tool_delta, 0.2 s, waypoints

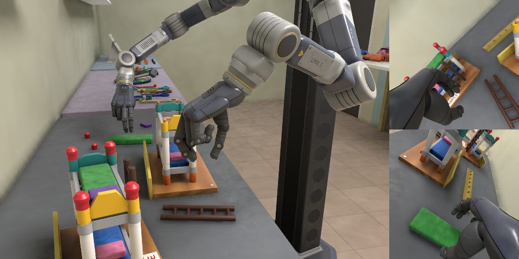R -233 361 1142, 0 100 0, 7 0 -100, 68, tips 15 5 124, 24 88 125, 6 88 126, -10 40 66, -21 39 59. L 14 240 585, 0 100 0, 100 0 7, 25, tips 15 -27 124, 23 -67 126, 7 -67 125, -10 -40 66, -21 -39 59. Base. Camera 426, 0 32 95, 100 1 0

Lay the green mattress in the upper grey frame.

R500500508500500500500t500500500i500500500m500500500r500500500l500500499 L500500501500500501501t500501500i501499500r500500500l500500500 B500500500
